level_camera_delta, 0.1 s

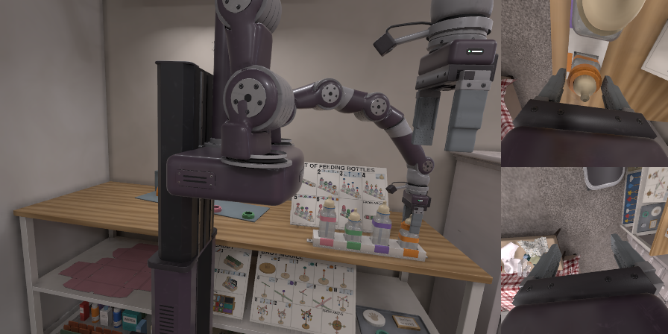R 270 15 388, 0 100 0, 17 0 99, 94. L 591 346 919, 0 100 0, 20 0 98, 68. Base. Camera 455, 1 17 98, 100 -5 0

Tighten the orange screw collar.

R500500500 L500500501500448500500 B500500500
